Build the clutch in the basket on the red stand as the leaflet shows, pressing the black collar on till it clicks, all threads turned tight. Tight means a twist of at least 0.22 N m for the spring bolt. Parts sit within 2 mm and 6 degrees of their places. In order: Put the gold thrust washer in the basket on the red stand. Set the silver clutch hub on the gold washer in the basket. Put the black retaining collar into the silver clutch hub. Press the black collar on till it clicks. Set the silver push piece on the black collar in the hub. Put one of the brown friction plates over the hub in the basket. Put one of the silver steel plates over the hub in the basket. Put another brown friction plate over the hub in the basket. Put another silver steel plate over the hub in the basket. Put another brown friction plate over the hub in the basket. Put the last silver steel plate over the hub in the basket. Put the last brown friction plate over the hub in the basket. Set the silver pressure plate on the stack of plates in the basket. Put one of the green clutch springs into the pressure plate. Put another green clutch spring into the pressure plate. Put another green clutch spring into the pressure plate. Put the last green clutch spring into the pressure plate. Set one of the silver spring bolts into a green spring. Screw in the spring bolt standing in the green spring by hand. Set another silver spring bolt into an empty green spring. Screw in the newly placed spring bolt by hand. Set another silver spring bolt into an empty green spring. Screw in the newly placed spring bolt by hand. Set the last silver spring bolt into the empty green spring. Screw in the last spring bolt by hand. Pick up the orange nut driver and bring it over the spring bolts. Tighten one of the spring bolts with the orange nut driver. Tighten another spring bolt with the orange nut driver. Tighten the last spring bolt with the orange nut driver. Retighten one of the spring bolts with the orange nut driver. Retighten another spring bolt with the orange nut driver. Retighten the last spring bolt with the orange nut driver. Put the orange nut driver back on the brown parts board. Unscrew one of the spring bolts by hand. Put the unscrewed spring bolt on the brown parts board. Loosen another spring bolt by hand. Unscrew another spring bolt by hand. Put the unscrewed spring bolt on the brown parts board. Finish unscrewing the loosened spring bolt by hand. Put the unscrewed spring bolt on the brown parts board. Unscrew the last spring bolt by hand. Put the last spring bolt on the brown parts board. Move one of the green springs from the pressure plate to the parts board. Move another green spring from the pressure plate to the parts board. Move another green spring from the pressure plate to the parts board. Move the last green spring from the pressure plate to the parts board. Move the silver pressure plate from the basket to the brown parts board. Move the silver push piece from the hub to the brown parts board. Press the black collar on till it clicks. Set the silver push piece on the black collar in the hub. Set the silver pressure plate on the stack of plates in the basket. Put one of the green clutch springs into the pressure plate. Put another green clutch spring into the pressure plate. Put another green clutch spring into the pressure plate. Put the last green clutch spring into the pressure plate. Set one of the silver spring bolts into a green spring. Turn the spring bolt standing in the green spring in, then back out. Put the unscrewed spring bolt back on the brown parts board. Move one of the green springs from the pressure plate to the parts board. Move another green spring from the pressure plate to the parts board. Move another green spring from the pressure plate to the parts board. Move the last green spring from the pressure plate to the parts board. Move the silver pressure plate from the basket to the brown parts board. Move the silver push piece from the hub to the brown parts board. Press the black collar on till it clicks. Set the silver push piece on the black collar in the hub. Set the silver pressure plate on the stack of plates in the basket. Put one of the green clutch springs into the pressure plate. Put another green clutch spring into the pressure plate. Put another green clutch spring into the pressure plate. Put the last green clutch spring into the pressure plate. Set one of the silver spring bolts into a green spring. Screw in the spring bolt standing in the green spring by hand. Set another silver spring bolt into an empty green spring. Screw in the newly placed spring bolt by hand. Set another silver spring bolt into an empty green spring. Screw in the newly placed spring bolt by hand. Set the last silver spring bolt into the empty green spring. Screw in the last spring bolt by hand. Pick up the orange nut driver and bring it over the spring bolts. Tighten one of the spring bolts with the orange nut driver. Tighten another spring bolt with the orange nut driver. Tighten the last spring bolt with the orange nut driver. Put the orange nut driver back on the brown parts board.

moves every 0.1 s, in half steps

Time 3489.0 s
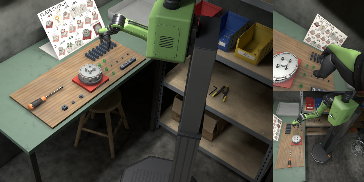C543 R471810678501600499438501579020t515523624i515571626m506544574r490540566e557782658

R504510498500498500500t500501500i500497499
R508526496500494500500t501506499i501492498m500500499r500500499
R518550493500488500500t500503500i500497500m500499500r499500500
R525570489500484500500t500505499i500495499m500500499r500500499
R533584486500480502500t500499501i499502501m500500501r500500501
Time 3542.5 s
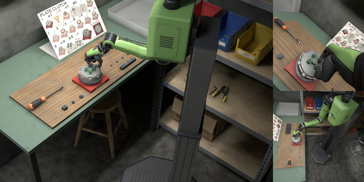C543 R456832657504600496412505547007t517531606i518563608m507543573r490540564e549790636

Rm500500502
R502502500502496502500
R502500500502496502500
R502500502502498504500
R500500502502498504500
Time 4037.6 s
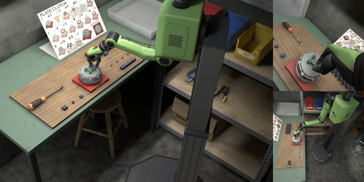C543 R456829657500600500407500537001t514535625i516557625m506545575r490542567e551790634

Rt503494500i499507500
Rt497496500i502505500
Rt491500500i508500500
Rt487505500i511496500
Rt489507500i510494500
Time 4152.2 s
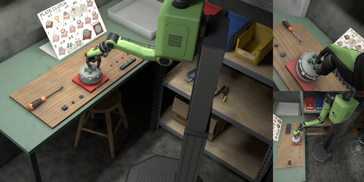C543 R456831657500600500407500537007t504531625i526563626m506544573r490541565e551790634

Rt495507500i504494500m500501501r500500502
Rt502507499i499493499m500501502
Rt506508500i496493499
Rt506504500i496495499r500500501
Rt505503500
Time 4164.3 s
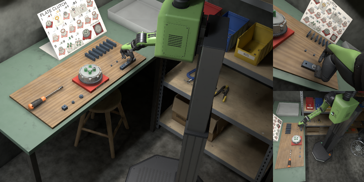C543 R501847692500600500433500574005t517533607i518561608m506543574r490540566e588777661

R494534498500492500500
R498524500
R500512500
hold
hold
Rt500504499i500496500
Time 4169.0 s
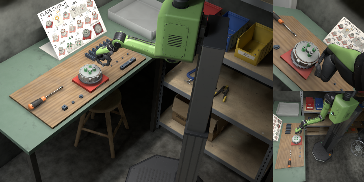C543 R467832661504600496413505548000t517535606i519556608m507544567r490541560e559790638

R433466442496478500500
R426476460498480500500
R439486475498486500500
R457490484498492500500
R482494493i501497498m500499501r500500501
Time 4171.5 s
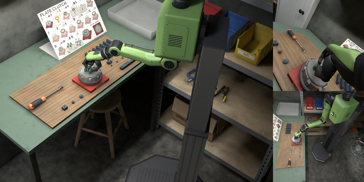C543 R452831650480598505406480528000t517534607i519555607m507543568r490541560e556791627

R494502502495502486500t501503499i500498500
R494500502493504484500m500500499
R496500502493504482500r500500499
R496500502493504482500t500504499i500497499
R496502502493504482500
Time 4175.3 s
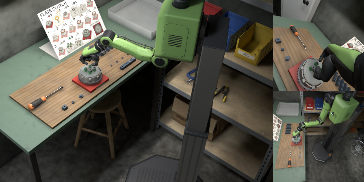C543 R451825652501600503403500525009t517530607i518564608m506543574r490540566e545790630

hold
hold
Rt500499501i499501502
Rt501493508i498509510
R500500500t501479517i497525517
Rt500469516i497533513
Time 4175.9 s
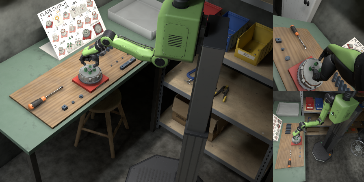C543 R451825652501600504403500524032t518516621i515583624m506543574r490540566e545790630

Rt498468507i500527505
Rt497479500i501516498
Rt498489498
hold
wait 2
Rt500506501i500487502
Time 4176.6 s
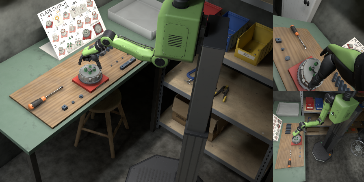C543 R451825652501600504403500524071t515488623i515605623m506543574r490540566e545790630

Rt500511501i500481502
Rt500513501
Rt500512500i500488500
Rt499512500i500488500
Rt500512500i500488500
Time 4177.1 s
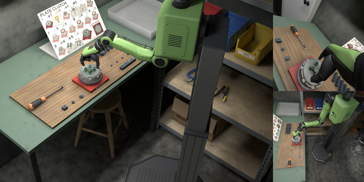C543 R451825652501600504403500524042t515506624i515582625m506543574r490540566e545790630

Rt500512500i500488500
Rt500511500i500493500
Rt500509500i500495500
Rt500509500i500496500
Rt500501499i500495499
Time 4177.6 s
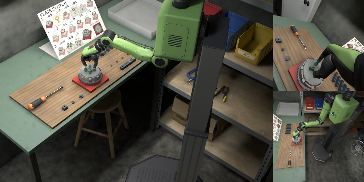C543 R451825652501600504403500524020t515522625i515570626m506543574r490540566e545790630

Rt500501500i500498500
Rt500501500i500499500
Rt500506499i500495499m500500498r500500499
Rt500504500i500499500m500501500r500500501
Rt500503499i500496499r500500499
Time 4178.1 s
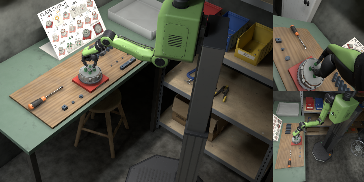C543 R451825652501600504403500524013t515527624i516565625m506544574r490540566e545790630

Rt500499501i500502501m500500501r500500501
Rt500500501
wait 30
R498510494500498500500
R497518490500496500500
R498522492
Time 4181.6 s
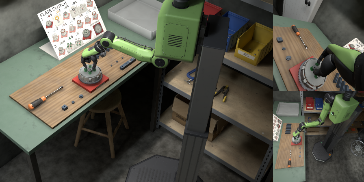C543 R451827651501600504403500523013t515527625i516567626m506543574r490540566e545790630

R500518496
R500514498
R500512500
hold
hold
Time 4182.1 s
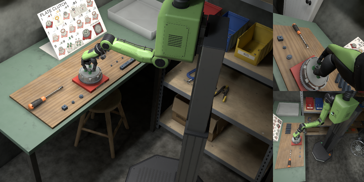C543 R451830650501600504403500522013t515527625i516567626m506543574r490540566e545790629

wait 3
Rt500507500i500494500
hold
Rt500507500i500493500
Rt500501499i501493499
Rt500504499i500496499
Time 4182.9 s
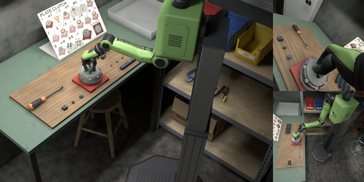C543 R451830651501600504403500522006t515531625i516561626m506543574r490540566e545790629

Rt500507498i500495498m500500498r500500498
Rm500500497r500500497
Rm500500497
Rt501506499m500500497r500500497
Ri501495499m500500497
hold
Rr500501498
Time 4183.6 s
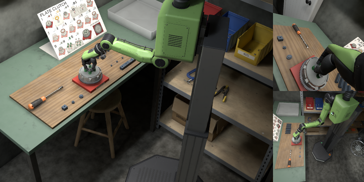C543 R451830651501600504403500522004t515532625i516560626m506544569r490541561e545790629

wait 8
Rt500501499i500499499m500500501r500500501
Rt500496500i500504500m500500503r500500502
Rt499496500i502505500r500500503
Rt494498500i506503500m500500503r500500503
Rt490502500i510498500m500500502
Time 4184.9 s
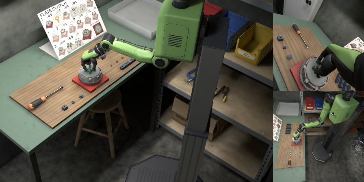C543 R451830651501600504403500522010t512529625i520565626m506543572r490541564e545790629

Rt488505500i511494500m500500502r500500502
Rt492507500i507493500m500501502
Rt498507500i502494500r500500502
Rt503507500i497494499
Rt506507500i496493499m500500501
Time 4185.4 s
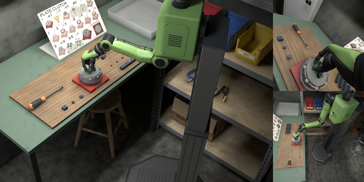C543 R451830651501600504403500522000t503537625i527556626m506544575r490541566e545790629

Rt505504500i496496499
Rt506503500m500500501
Rt506502499i496498498
Rt507502499i496498498r500500501
Rt508502499i495498499
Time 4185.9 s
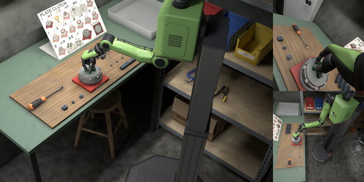C543 R451829650501600504403500522000t506536625i523557625m506544576r490541567e545790629

Rt508502499i495498499
Rt509503499i495497499m500500501
Rt508503499i496497499
Rt508503499
Rt505497500i499503500
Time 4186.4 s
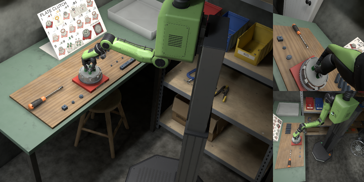C543 R451829651500600504403500522002t514534624i516558626m506544577r490541567e545790629

Rt504494500i499506500
Rt502494500i499507500
Rt497496500i503504500
Rt490500500i508500500
Rt487504500i512496500
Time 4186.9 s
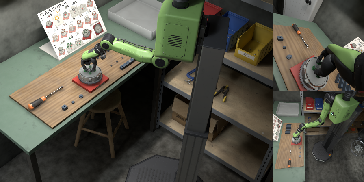C543 R451830651501600504403500522011t510529625i521564626m506544577r490541567e545790629

Rt488507500i511494500
Rt495507500i505493500
Rt501507500i499493499
Rt506507500i496493499
Rt506505500i496495499
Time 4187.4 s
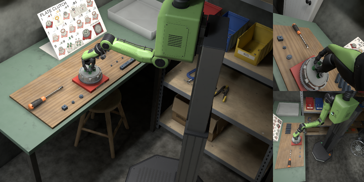C543 R451830651501600504403500522000t504537625i527555625m506544577r490541567e545790629

hold
Rt505503500i497497499
Rt506502500i497498499
Rt507502499i496498499
Rt508502499i496498499
Rt508502499i496498499
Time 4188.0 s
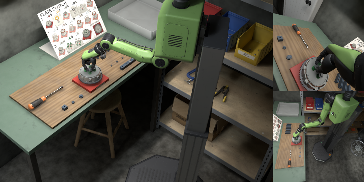C543 R451829650500600504403500522001t508535625i522558626m506544577r490541567e545790629

Rt508503499i496498499
Rt507503499
Rt504498500i498502500
Rt502496500i499504500
Rt501494500i500506500
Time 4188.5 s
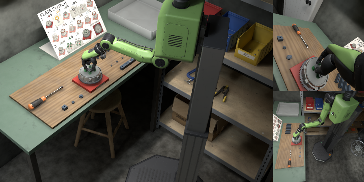C543 R451830651501600504403500522007t513531625i518562626m506544577r490541567e545790629

Rt499496500i502504500
Rt494499500i506501500
Rt490503500i509497500
Rt490506500i509494500
Rt494507500i505494500
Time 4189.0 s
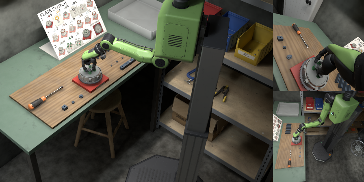C543 R451830651501600504403500522005t502532625i528560626m506544577r490541567e545790629

Rt500507500i500494499
Rt504507500i496493499
Rt506506500i496493499
Rt506503500i497496499
hold
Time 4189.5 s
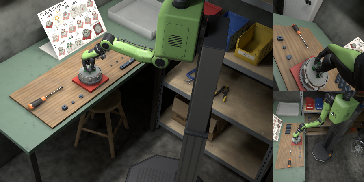C543 R451830651501600504403500522000t504537625i526555626m506544577r490541567e545790629

Ri498497499
Ri498497499
Rt505503500i497497499
hold
Rt506502500i498497499
hold
Ri498497498
Rt500498500i500502500
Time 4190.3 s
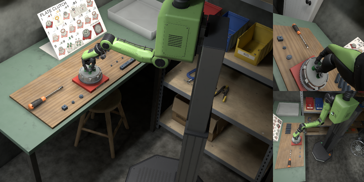C543 R451829651501600504403500522000t506536625i523557626m506544577r490541567e545790629

Rt498496500i502504500
Rt498496500i503504500
Rt497498500i503502500
Rt497501500i504499500
Rt497503500i504498500
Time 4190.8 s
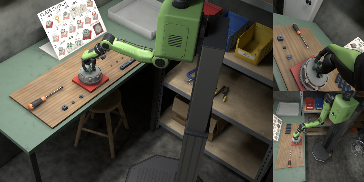C543 R451830651501600504403500522006t503532625i527561626m506544577r490541567e545790629

Rt498504500i502497500
Rt501504499i499496499
Rt504505500i496494499
Rt506506500i495493499
Rt506503500i497496499
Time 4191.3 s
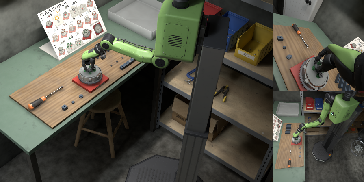C543 R451830651501600504403500522000t503537625i526556626m506544577r490541567e545790629

hold
Ri498497499
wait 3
Rt505503500
hold
hold
Rt503504499
Rt501501500i501499499
Rt498497500i503502499
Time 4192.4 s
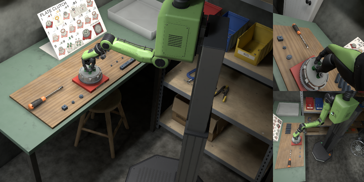C543 R451830651501600504403500522000t504537625i525556626m506544577r490541567e545790629

Rt498496500i503503500
Rt501495500i500505500
Rt505494500i494506500
Rt510494500i490506500
Rt510496500i490504500
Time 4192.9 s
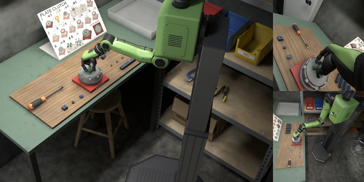C543 R451830651501600504403500522009t508530625i522564626m506544577r490541567e545790629

Rt499501500i501500500
Rt502499500i497501500m500499498r500499499
Rt502499500
Rt504508499i495498499
Rt502508500i499495500
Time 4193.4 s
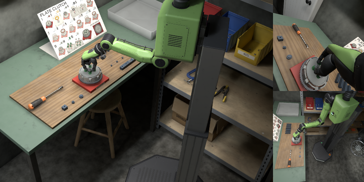C543 R451830651501600504403500522009t514530625i516565626m506544575r490540566e545790629

Ri500495500
Rt501500499i500495500
Rt501506498i500497499m500500499
Rt501508497i501495498m500500497r500500498
Rt501509498r500500497
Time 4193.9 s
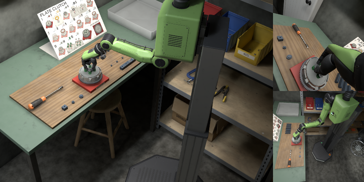C543 R451830651501600504403500522005t514533625i515561625m506544574r490540566e545790629

Rt501508498m500500497r500500497
Ri500497499m500500497r500500497
hold
hold
hold
hold
Rm500500498r500501499
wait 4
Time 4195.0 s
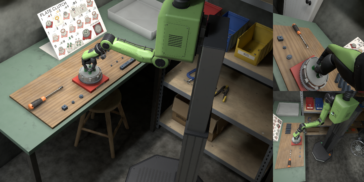C543 R451830651501600504403500522003t514534624i516561625m507544568r490541561e545790629

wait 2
Rt500502499i500498499m500500501r500500501
Rt500496500i500504500m500500502r500500502
Rt499496500i501505500m500500503r500500503
Rt495498500i505503500m500500503r500500503
Rt490502500i509499500m500500503
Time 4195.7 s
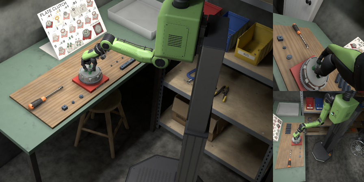C543 R451830651501600504403500522009t511530624i519565625m507544571r490541564e545790629

Rt488505500i511495500r500500502
Rt492507500i508494500m500500502
Rt498507500i502494500r500500502
Rt503507499i497493499
Rt506507500i496493499m500501501
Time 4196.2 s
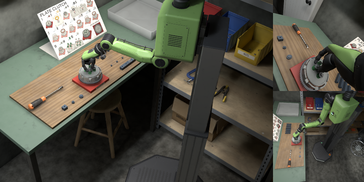C543 R451830651501600504403500522000t503539624i526556625m507544574r490541566e545790629

Rt506504500i497496499
Rt506503500i497497499
Rt506502499i497498499r500500501
Rt507501499i497498499m500500501
Rt508501499i496499499
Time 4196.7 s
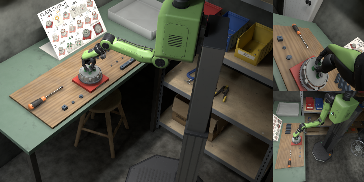C543 R451829651500600504403500522000t506539624i522556625m507545575r490541567e545790629

Rt508501500i495499499
Rt508501500i495499499
Rt508502499
Rt508502499
Rt506496501i499504501
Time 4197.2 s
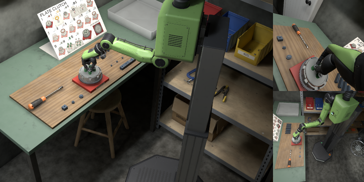C543 R451829651500600504403500522000t511537624i517557624m507545575r490541567e545790629

Rt505493501i498507501
Rt504493501i498508501
R500504498t499496500i502505500
Rt492500500i508501500
Rt487504500i511496500
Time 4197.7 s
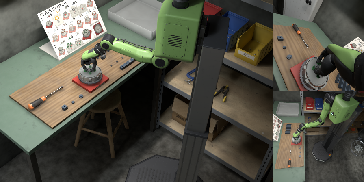C543 R451830650501600504403500522009t510530625i521565625m507545575r490541567e545790629

Rt488507500i510494500
Rt495507500i505493500
Rt502507499i500494499
Rt506507499i496493498
Rt506505500i496495499
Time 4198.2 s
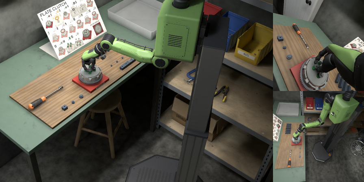C543 R451830650501600504403500522000t503538624i526556625m507545575r490541567e545790629

Ri497497499
Rt505503499i497497499
Rt507503499i497498499
Rt508502499i496498499
Rt508502499i495499499
